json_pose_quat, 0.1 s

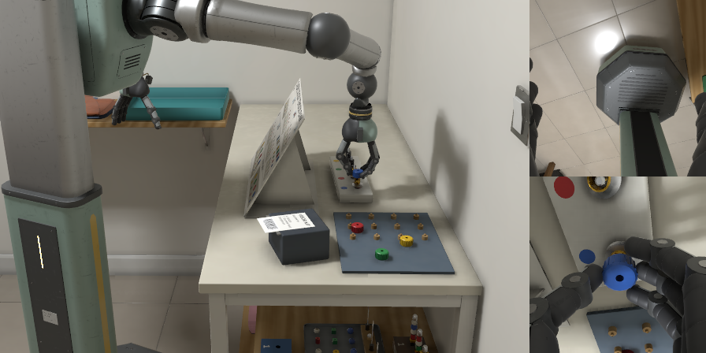R 418 -571 80, 0 0 -100, 33 -94 0, 25, tips 0 -20 145, 23 14 145, 0 22 147, -23 14 145. L 454 170 112, 0 0 -100, 0 -100 0, 126, tips 0 76 145, 23 -74 147, 0 -74 147, -23 -74 147. Base. Camera -1171 -1075 721, 83 41 -37, 44 -90 -1
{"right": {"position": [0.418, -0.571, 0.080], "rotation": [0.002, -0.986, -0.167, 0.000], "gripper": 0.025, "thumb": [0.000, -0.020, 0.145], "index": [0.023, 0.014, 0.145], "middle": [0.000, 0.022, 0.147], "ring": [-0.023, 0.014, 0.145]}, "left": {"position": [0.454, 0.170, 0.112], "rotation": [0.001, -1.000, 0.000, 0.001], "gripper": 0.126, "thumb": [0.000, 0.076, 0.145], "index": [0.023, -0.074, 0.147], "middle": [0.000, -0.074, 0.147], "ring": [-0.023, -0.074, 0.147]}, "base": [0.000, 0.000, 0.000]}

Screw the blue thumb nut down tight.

{"right": {"rotation": [-0.001, -0.987, -0.158, 0.000], "gripper": 0.023, "thumb": [0.000, -0.021, 0.145], "index": [0.023, 0.015, 0.145], "middle": [0.000, 0.022, 0.146]}, "left": {"position": [0.454, 0.171, 0.112]}}
